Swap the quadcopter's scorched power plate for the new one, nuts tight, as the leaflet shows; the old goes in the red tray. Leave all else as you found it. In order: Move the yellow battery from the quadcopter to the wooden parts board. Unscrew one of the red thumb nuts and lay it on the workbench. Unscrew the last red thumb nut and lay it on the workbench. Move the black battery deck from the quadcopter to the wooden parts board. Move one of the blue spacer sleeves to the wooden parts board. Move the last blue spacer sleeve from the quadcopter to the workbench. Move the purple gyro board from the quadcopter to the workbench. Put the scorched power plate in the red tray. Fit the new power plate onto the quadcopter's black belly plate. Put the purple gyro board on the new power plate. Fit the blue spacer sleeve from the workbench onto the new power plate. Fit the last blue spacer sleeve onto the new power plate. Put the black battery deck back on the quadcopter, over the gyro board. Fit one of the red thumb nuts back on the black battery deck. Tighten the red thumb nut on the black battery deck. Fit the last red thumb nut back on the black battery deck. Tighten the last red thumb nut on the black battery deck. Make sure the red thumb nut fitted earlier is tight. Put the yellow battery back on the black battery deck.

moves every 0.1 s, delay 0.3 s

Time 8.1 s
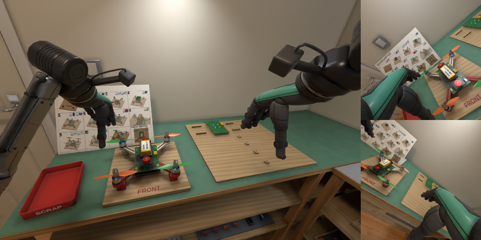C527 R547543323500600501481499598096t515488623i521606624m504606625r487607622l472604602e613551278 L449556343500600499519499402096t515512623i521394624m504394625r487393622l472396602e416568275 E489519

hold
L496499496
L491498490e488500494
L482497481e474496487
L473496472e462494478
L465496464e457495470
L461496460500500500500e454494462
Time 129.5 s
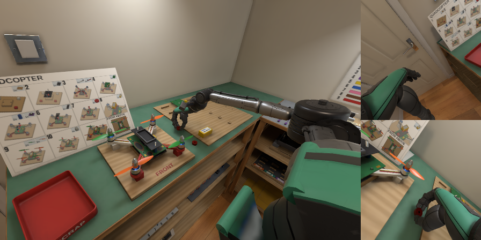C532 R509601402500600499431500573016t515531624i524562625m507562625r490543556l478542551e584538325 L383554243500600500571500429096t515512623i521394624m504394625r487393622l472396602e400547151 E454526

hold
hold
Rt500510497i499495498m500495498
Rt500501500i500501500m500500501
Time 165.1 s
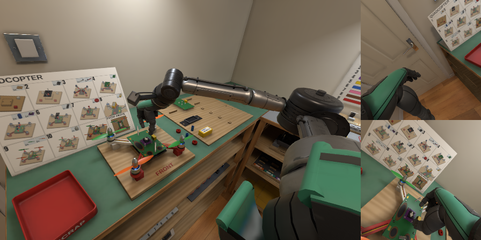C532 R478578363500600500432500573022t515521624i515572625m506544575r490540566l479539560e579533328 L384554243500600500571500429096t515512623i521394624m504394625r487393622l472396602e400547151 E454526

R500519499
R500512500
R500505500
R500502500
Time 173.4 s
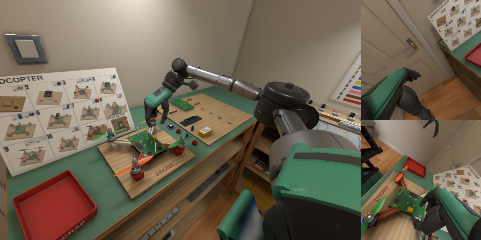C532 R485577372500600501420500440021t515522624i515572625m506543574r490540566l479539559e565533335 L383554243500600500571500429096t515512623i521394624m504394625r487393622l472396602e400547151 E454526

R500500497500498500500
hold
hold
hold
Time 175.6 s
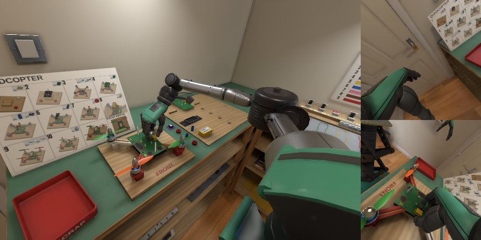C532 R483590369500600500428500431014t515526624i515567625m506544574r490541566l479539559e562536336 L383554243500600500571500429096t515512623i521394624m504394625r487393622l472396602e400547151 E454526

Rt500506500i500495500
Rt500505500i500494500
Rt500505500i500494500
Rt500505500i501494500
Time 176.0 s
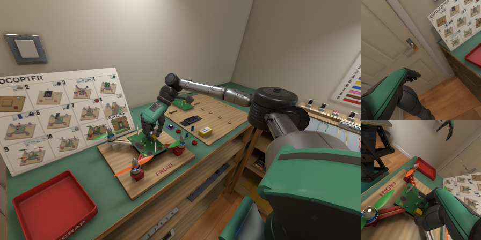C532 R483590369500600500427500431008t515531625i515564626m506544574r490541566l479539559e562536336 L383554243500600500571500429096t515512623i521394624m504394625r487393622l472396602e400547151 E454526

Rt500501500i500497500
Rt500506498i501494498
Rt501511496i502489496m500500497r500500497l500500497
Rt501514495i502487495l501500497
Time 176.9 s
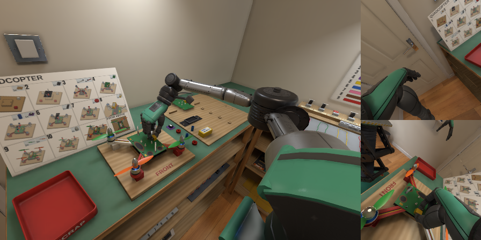C532 R483590369500600500427500431000t515536624i516558626m506544571r490541563l479539557e562536336 L383554243500600500571500429096t515512623i521394624m504394625r487393622l472396602e400547151 E454526

R501470500
R500468500m500500497r500501497l500501498
R499472500
R500480500m500500497l500501498
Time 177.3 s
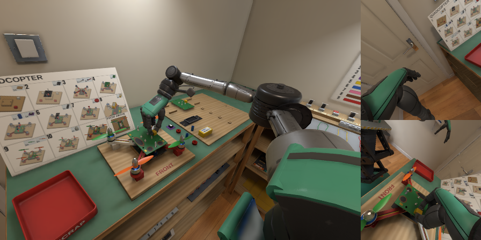C532 R483583369500600500427500431000t515536624i516559626m506544567r490540559l479540554e562534336 L383554243500600500571500429096t515512623i521394624m504394625r487393622l472396602e400547151 E454526

R500489500r499501499
hold
hold
hold
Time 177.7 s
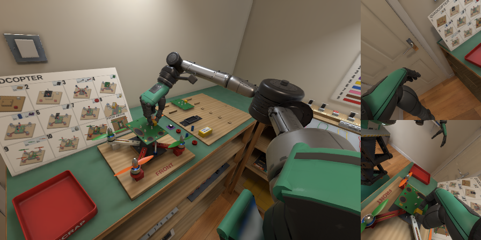C532 R483572369500600500427500431001t515536624i516558626m506544564r491541557l478541552e562531336 L383554243500600500571500429096t515512623i521394624m504394625r487393622l472396602e400547151 E454526

R496500494499499500500
R490500488
R482501479500499501500e498498501
R476501471500498501500e496496501
R471501465499497501500e492498502
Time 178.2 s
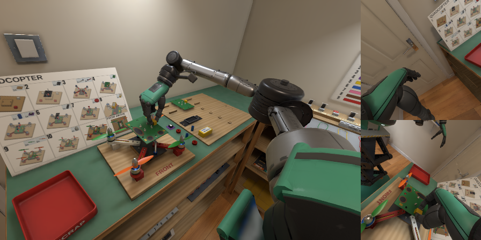C532 R483572368500600500428500431001t515536624i516559626m506544564r490542556l478541551e561531336 L383554243500600500571500429096t515512623i521394624m504394625r487393622l472396602e400547151 E454526

R468501462e491499502
R467503460498498501500e487500503
R467502460498497502500e485499503
R467503460498497502500e482497503
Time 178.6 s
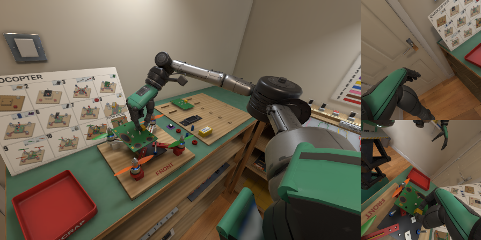C532 R473572357499600499430499429001t515536624i516559626m506544564r490542556l478541551e559530336 L384553243500600500571500429096t515512623i521394624m504394625r487393622l472396602e400547151 E454526

R467504460499498502500
R467508461499498501500
R468512462499498501500
R470518464499498502500e474504502
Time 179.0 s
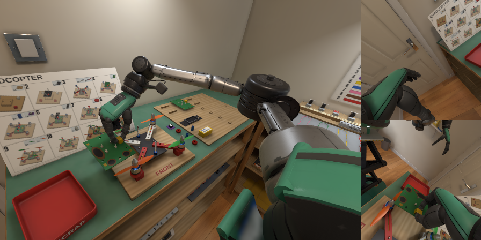C532 R459574340498600497433497426001t515536624i516558626m506544564r490542556l478541551e553530338 L383554243500600500571500429096t515512623i521394624m504394625r487393622l472396602e400547151 E454526

R472523466499498502500e474505501
R475525469498498501500t503513496m500501499r500501499l500501500e475507500
R479523474499498501500e478507499
R485518481e485507499
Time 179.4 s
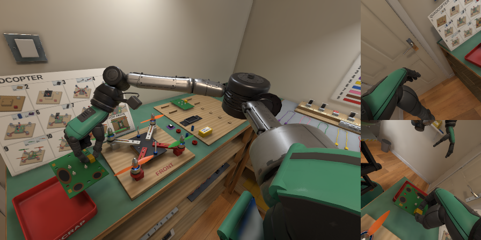C532 R445579324497600496435495424001t515536624i516558626m506544564r490542556l478541551e542530339 L384553243500600500571500429096t515512623i521394624m504394625r487393622l472396602e400547151 E454526

R491512488e491504499
R495506494499500501500e495502499
hold
hold
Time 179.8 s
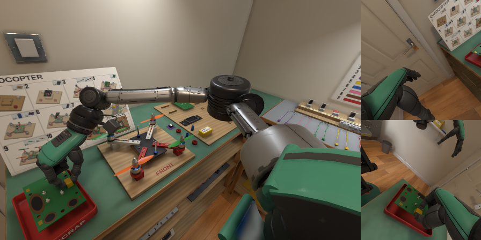C532 R436589313497600495437494422001t516536624i516558626m507545563r490543556l478542551e533533338 L384553243500600500571500429096t515512623i521394624m504394625r487393622l472396602e400547151 E454526

R500500500
hold
R500500500
R500501500
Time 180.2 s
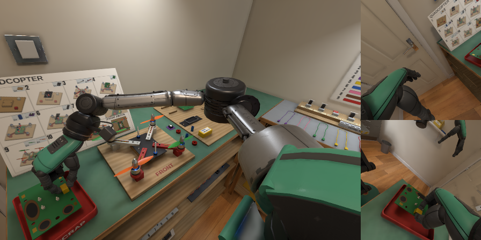C532 R434591311496600494437493423001t516536624i516558626m507545563r490543556l478542551e531534338 L383554243500600500571500429096t515512623i521394624m504394625r487393622l472396602e400547151 E454526

R499504502500498501500
R498510503500497502500
R499518502500497502500
R499524501
R500520501
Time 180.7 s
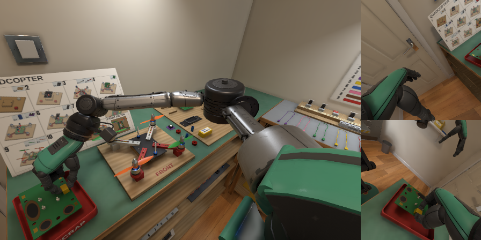C532 R434592312495600494439492421001t516536624i516558626m507545563r490543556l478542551e531535338 L383554243500600500571500429096t515512623i521394624m504394625r487393622l472396602e400547151 E454526

R500513500
R500508500
R500506500
hold
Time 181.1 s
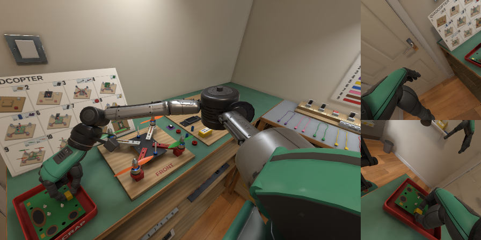C532 R433601312494600494440491420001t516536624i516558626m507545563r490543556l478542551e530539338 L383554243500600500571500429096t515512623i521394624m504394625r487393622l472396602e400547151 E454526

hold
hold
Rt500507498i501493498
Rt499500500i500499500
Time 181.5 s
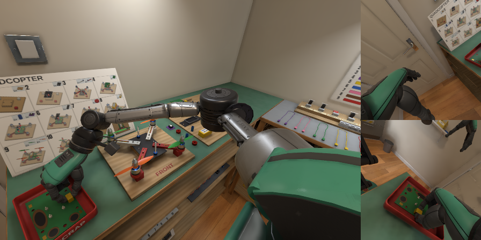C532 R433603312494600494440491420001t516536624i516558626m507545563r490543556l478542551e529541338 L383554243500600500571500429096t515512623i521394624m504394625r487393622l472396602e400547151 E454526

Rt500499500i500501500
Rt501498500i500501500
Rt501498500i500502500
Rt500498500i499503500
Rt500497500i500504500m500499504r500500503l501498502
Rr500499504l500499503
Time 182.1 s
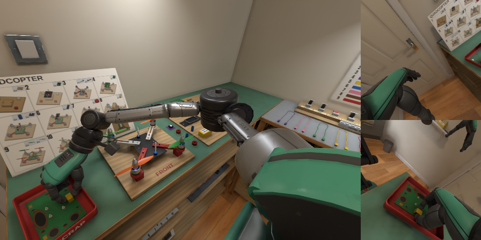C532 R433603313494600494440491420004t516533625i516560626m507545563r490543556l478542551e529541338 L383554243500600500571500429096t515512623i521394624m504394625r487393622l472396602e400547151 E454526

Rt499497500i500501500m500499508r500498507l501498506
Rt499497500m500500505l500499504
Rm500501504r500501503
Rm500500502r500500502l500500502
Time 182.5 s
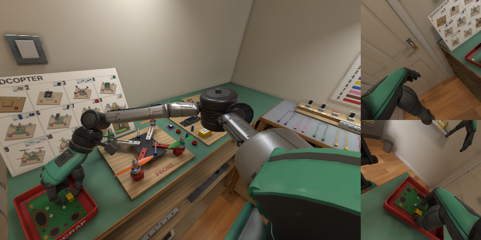C532 R433603313494600494440491420008t516531625i516564626m507544566r490542559l478541553e529541338 L383554243500600500571500429096t515512623i521394624m504394625r487393622l472396602e400547151 E454526

Rm500500502r500500502
R501499500m500500502r500499503
R501494500r500499501l501500501
R500487500m500500502r500499501e501492501
R504477502t500501500i500500499e506487501
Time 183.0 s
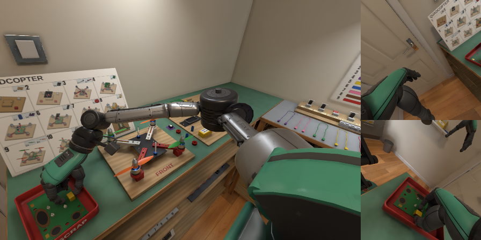C532 R433603313494600494440491420010t515529624i515564626m507544572r490541565l478540558e529541338 L383554243500600500571500429096t515512623i521394624m504394625r487393622l472396602e400547151 E454526

R511467505500502500500l500500501e515484502
R522461509500505500500e528481502
R534464514500507499500
R541466518500508499500
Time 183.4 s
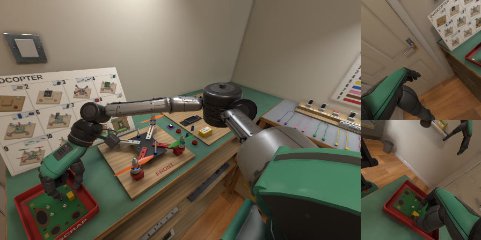C532 R435596313494600494440491420010t515529624i515564625m507544574r490540566l479539559e531538338 L384554243500600500571500429096t515512623i521394624m504394625r487393622l472396602e400547151 E454526

R545471520501509498500
R547477521501509498500
R549483521500510498500
R551488522500510498500
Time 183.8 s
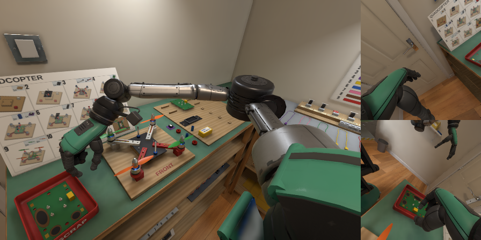C532 R449581319493600495432492427009t515530624i515564625m507544574r490540566l479539560e546531339 L383554243500600500570500429096t515512623i521394624m504394625r487393622l472396602e400547151 E454526

R552492523500510498500
R552494523500510498500
R552496523501510498500
R552495524501511498500
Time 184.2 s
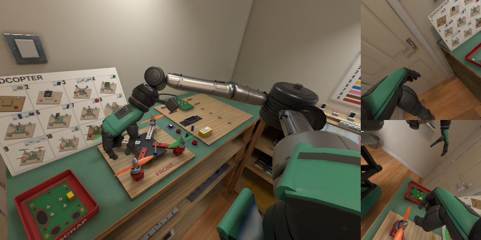C532 R470574328494600497422494438009t515530624i515564625m507544574r490540566l479539560e569532333 L383554243500600500571500429096t515512623i521394624m504394625r487393622l472396602e400547151 E454526

R552495524500511498500
R552495523500510498500e530513471
R552496523500510498500e525515473 Le500500500
R552496524501510498500
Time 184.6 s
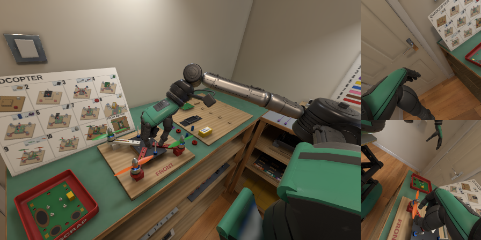C532 R492572338495600498413495451009t515530624i515564625m507544574r490540566l479539560e587537322 L383554243500600500571500429096t515512623i521394624m504394625r487393622l472396602e400547151 E454526

R552494524501511498500
R553497523500511497500
R552495523500510498500
R550495523500510498500e508508485
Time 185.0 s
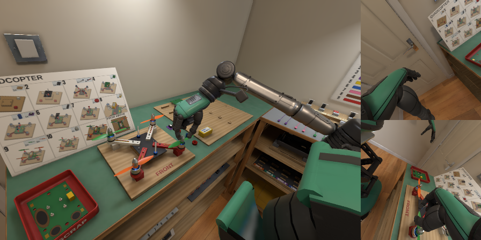C532 R513570347496600500407496465009t515530624i515564625m507544574r490540566l479539560e599542310 L383554243500600500571500429096t515512623i521394624m504394625r487393622l472396602e400547151 E454526

R548496522501510498500
R540496518501508498500
R529497513500505498500
R516498508500503499500
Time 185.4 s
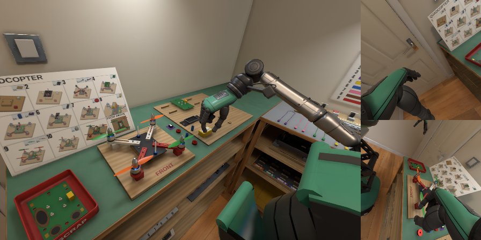C532 R535568356498600500402498479009t515530624i515564625m507544574r490540566l479539560e604545301 L384554243500600500571500429096t515512623i521394624m504394625r487393622l472396602e400547151 E454526

R506500503
R501500501
R500500500500500499500
hold
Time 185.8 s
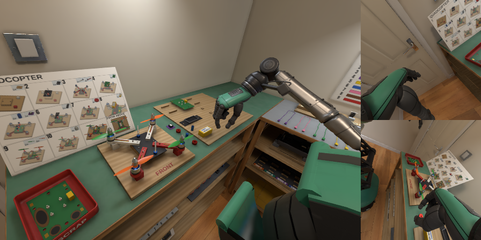C532 R546567361499600500401499487009t515530624i515564625m507544574r490540566l479539560e606546299 L384553243500600500571500429096t515512623i521394624m504394625r487393622l472396602e400547151 E454526

hold
R500499500 B500499501
B499497503
B497493505
B496488508
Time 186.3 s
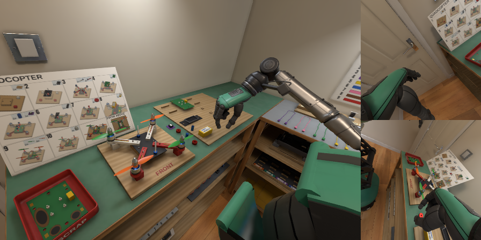C532 R546567361500600500401500487009t515530624i515564625m507544574r490540566l479539560e606546299 L384553243500600500571500429096t515512623i521394624m504394625r487393622l472396602e400547151 E454526

B494483512
B493479515
B492475517
B491472520
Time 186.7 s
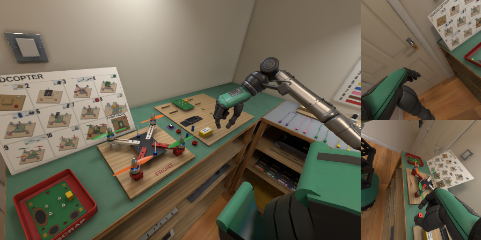C532 R546567361500600500401500487009t515530624i515564625m507544574r490540566l479539560e606546299 L384554243500600500571500429096t515512623i521394624m504394625r487393622l472396602e400547151 E454526

B489468522
B488465525
B487461527
B486458529
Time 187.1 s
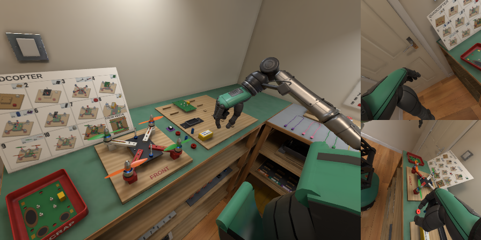C532 R546567361500600500401500487009t515530624i515564625m507544574r490540566l479539560e606546299 L384553243500600500571500429096t515512623i521394624m504394625r487393622l472396602e400547151 E454526

B486456530
B485454532
B484452534
B484450535
